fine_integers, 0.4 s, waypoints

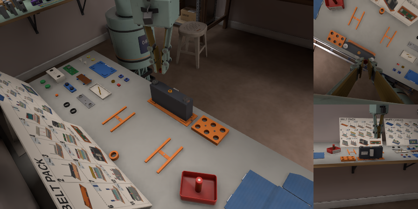R 607 -344 190, -1 0 -100, -94 -35 1, 16. Base. Camera 1051 -761 606, -54 46 -71, 71 70 -9
60705,-34386,18989,25800,-17821,-198,1579,0,0,0

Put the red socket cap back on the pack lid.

65102,-34920,18424,28175,-13936,67,806,-20,0,0
